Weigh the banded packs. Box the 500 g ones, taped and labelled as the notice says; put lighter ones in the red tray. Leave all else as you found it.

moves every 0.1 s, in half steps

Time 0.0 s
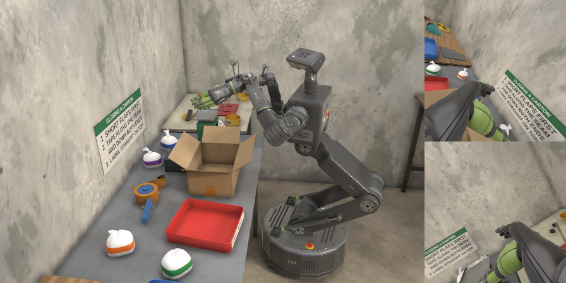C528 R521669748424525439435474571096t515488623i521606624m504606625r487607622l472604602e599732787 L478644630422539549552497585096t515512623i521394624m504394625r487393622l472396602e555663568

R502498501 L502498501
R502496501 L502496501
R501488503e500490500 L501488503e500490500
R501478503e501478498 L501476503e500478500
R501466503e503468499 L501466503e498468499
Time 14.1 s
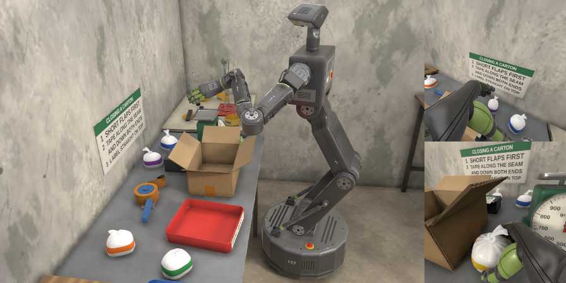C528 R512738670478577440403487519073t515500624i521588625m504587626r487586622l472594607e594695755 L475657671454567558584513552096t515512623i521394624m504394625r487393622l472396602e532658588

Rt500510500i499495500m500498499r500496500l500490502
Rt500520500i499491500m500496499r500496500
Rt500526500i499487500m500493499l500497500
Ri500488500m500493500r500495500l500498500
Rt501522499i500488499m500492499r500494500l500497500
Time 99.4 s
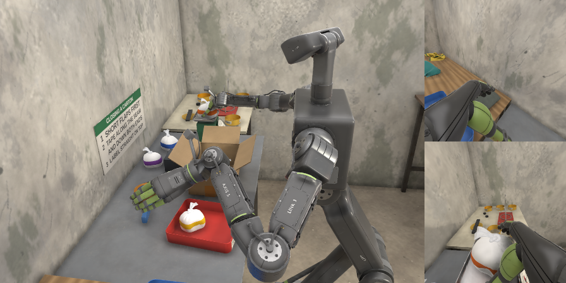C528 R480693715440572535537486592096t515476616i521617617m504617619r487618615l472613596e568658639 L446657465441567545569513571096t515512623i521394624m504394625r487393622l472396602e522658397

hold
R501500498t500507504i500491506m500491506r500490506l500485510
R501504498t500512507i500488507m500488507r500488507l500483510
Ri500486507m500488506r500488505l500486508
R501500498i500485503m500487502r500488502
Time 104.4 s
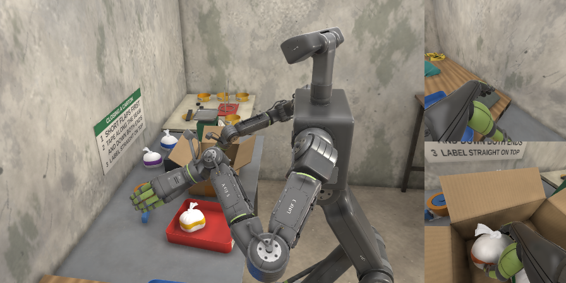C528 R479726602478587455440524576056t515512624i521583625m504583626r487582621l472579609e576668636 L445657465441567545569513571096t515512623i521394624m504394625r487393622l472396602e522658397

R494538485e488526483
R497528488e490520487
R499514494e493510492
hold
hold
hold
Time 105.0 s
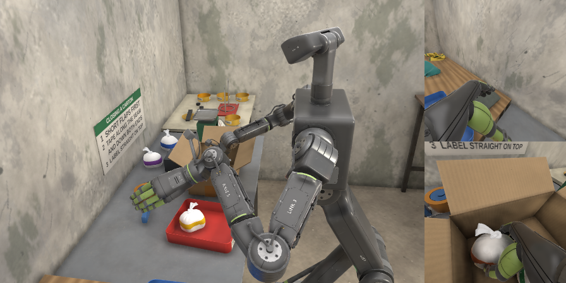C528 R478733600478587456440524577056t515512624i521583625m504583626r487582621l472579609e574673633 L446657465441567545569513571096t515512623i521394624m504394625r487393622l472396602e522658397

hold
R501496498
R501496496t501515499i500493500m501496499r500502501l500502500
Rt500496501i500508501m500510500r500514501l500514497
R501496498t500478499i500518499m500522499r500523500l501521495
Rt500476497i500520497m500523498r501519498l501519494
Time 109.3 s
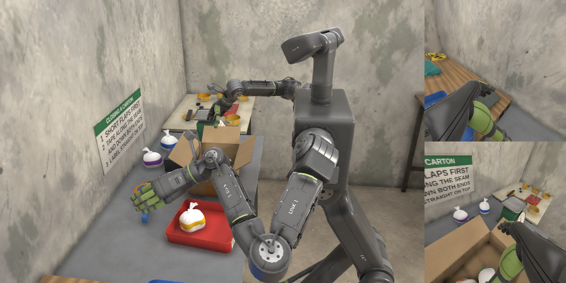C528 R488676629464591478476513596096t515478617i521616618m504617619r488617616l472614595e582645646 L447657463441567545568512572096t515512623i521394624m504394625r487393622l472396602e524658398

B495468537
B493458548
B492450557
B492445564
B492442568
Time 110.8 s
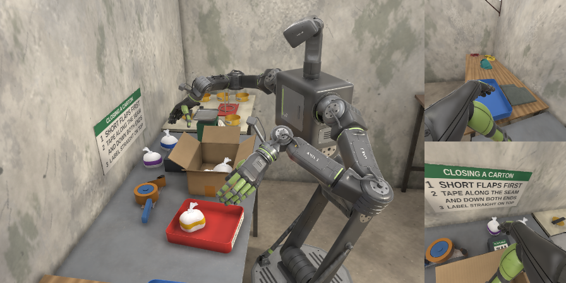C528 R450676630480590462430514570096t515478617i521616618m504617619r488617616l472614595e522646691 L499657467426567508522513597096t515512623i521394624m504394625r487393622l472396602e600658449

hold
hold
hold
hold
hold
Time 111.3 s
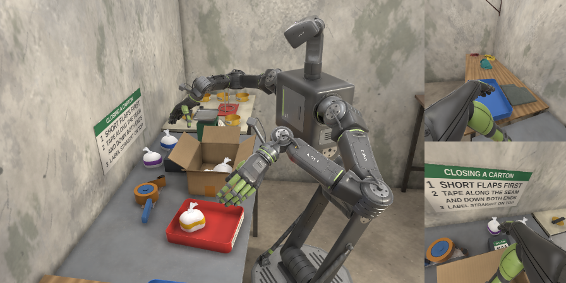C528 R451676630480590462430513570096t515478617i521616618m504617619r488617616l472614595e522645692 L499657467426567508522513597096t515512623i521394624m504394625r487393622l472396602e599658449

hold
hold
R493500526
R484502556
R476508581501504502500
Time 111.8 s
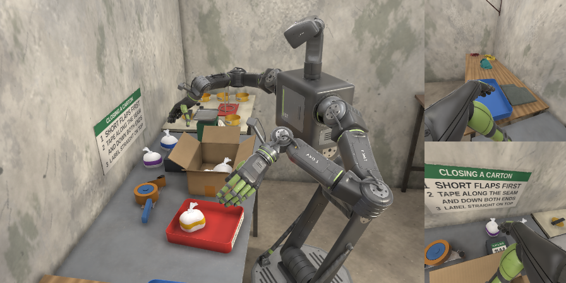C528 R448677635480591463430513570096t515478617i521616618m504617619r488617616l472614595e526642694 L499657466426567508522513597096t515512623i521394624m504394625r487393622l472396602e599658449

R472512593503510501500
R470514598505518502500
R469516594506526504500
R471518589507530506500
R474518586507534508500
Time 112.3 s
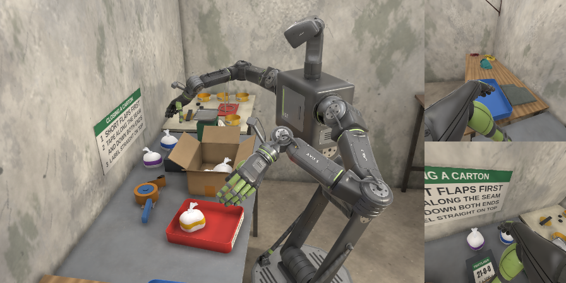C528 R439682661472591470444509582096t515478617i521616618m504617619r488617616l472614595e531635698 L499657467426567508522513597096t515512623i521394624m504394625r487393622l472396602e599658449

R479522582509534507500
R480526575509534505500
R481530566509534505500
R481534559509536505500
R482538557509536505500
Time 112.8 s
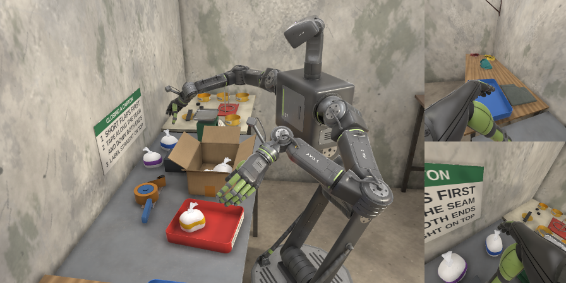C528 R433690681460591488473501596096t515478617i521616618m504617619r488617616l472614595e528642696 L499657467426567508522513597096t515512623i521394624m504394625r487393622l472396602e599658449

R484540556509534505500
R485544553509534505500
R484546552509534507500
R485546549507532508500
R488548546507528506500e472532468
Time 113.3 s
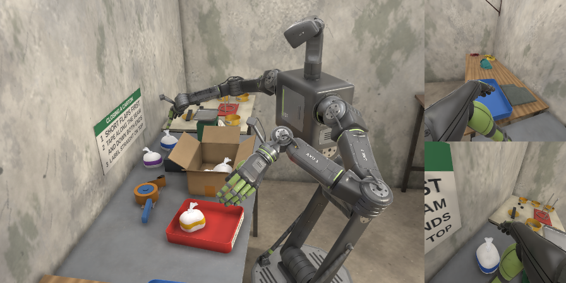C528 R427703696455589508505493600096t515478617i521616618m504617619r488617616l472614595e522654688 L499657467426567508522513597096t515512623i521394624m504394625r487393622l472396602e599658449

R490546539506524504500
R491542532505520502500
R496526517
R500506504503504501500
hold
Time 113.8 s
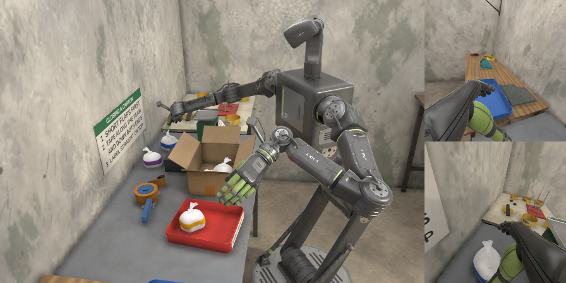C528 R424712703456588517518490598096t515478617i521616618m504617619r488617616l472614595e516660682 L499657467426567508522513597096t515512623i521394624m504394625r487393622l472396602e600658449

hold
hold
hold
R500524511500502500500t500497498i500503498m500503498r500503498l500503498
R496552521501504502500
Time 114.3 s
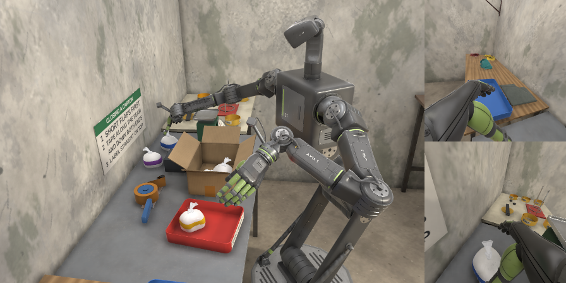C528 R424716705456588518520490597096t515476616i521617617m504618618r488618615l472614595e516660681 L499657467426567508522513597096t515512623i521394624m504394625r487393622l472396602e600658449

R496570521
R496572517t500499500
R499568509
R501558502
R503546501
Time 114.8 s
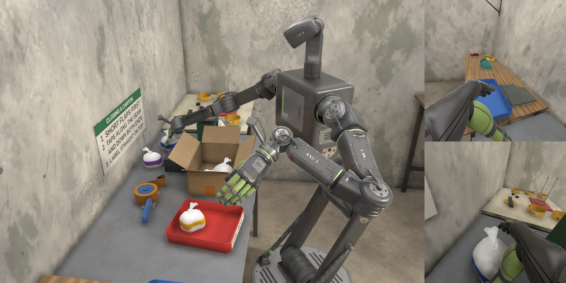C528 R423733708455587519521490597096t515475616i521619616m504620617r488620614l472615594e512669671 L499657467426567508522513597096t515512623i521394624m504394625r487393622l472396602e599658449

R504534499
R504516499
R502502499
hold
hold
Rt500502502i500494504m500494504r500493504l500494504
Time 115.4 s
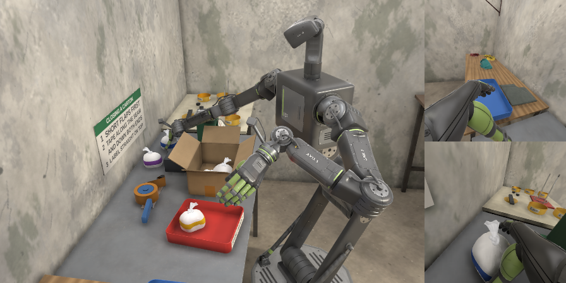C528 R423738708455587519521490597096t515475616i521619616m504620617r488620614l472615594e510670668 L499657467426567508522513597096t515512623i521394624m504394625r487393622l472396602e600658449

Rt500512507i500488508m500488508r500487508l500489508
Rt500512507i500488508m500488508r500487507l500489508
Rt500511505i500486506m500487504r500488504l500488507
Rt500515503i500486503m500486501r500488501l500490505
Rm500488500r500488500l500490504
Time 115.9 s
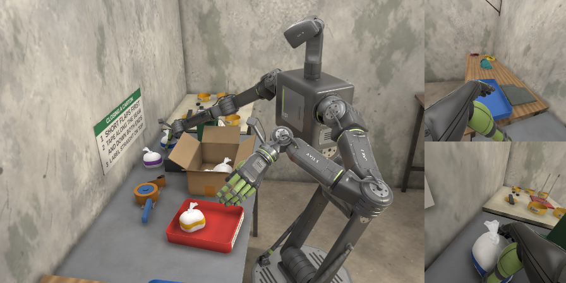C528 R423738708455587519521490597096t515487623i521603625m504602625r488602622l472597606e510670667 L499657467426567508522513597096t515512623i521394624m504394625r487393622l472396602e600658449

Rt500499500i500490501m500488500r500488500l500489503
Rt500494498i500500501m500488500r500488500l500490502
Rm500488500r500488500l500493501
Ri500501500m500488500r500495500l500496500
Rt500508503i500494501m501500500r500504500l500508499
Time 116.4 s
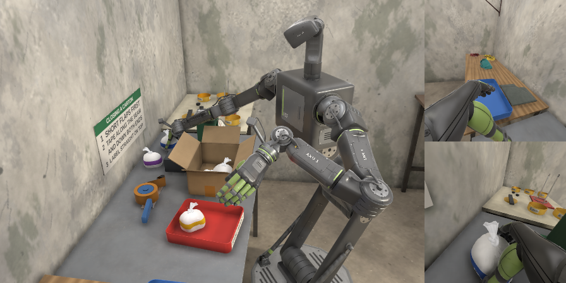C528 R423738709455587519521490597096t515484621i521601626m504589626r488584622l472583609e510670668 L499657467426567508522513597096t515512623i521394624m504394625r487393622l472396602e600658449

Rt500516504i500490501m500499499
Rt500523505i500488501m500497499
hold
Rt500522504i500486500m500490499r500495500l500495501
Rl500495501
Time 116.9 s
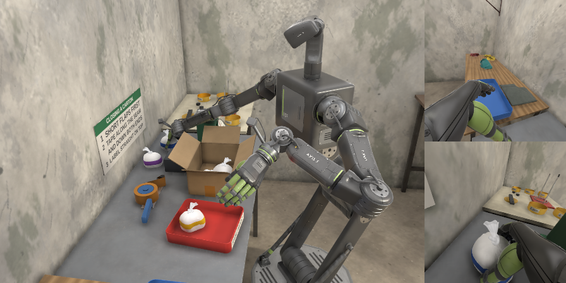C528 R423738708455587519521490597081t515495625i521593626m504590625r488589622l472590609e510670667 L499657466426567508522513597096t515512623i521394624m504394625r487393622l472396602e600658449

Rt500519503l500496500
Rt500519502i500490500m500492499r500498500l500500499
Rl499502498
hold
Rt500518501i500491500m500492499r500498500
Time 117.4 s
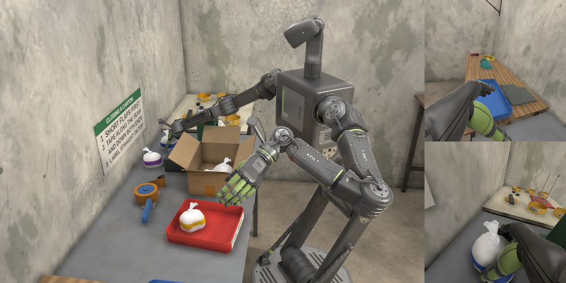C528 R423738708455587519521490597075t516498626i521589625m504587625r488585622l473584610e510670668 L499657466426567508522513597096t515512623i521394624m504394625r487393622l472396602e600658449

R503494501l500501499
R503470501
R503442501t500518501i500491500m500492499r500498500l500499500
R499412496501498502500
R500394489500494500500i500491500e516456552
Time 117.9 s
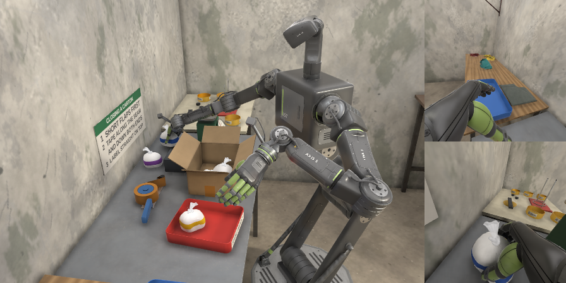C528 R423728708455587519521490597072t515500626i521588625m504586625r488584622l472584609e513667674 L499657467426567508522513597096t515512623i521394624m504394625r487393622l472396602e600658449

R499386481499486503500t501517501i500491500l500499500e523448558
R499390477500476504500r500498500e529448557
R498398468500470504500i500491500e531450550
R496404463500466504500e525452542
R492414454500464504500e522458532
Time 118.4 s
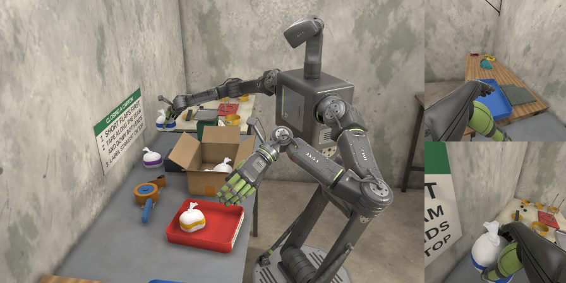C528 R421701701450586508499490599071t514500626i521588625m504586625r488584622l472583609e521653688 L499657467426567508522513597096t515512623i521394624m504394625r487393622l472396602e600658449

R491424445498466505500m501492499e516462524
R491432439498466505500e511468517
R489438434500466504500e506476510
R485442424500468504500i500491500
R484446418500472504500
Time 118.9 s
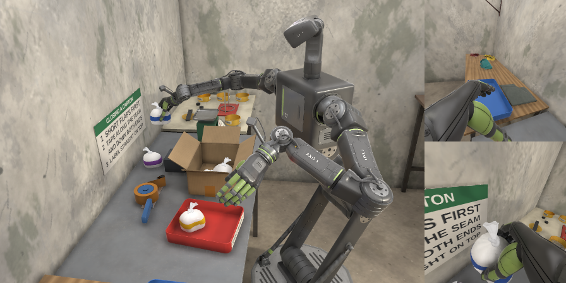C528 R418684684446584491469489594071t514500626i521587625m504585625r488584622l472583609e524646692 L499657467426567508522513597096t515512623i521394624m504394625r487393622l472396602e600658449

R486456415499482503500t501518500r500497500
R486464422498492501500
R487474430
R489480440501498502500i500491500m500492500l500499500
R497486465t502518501r500497500
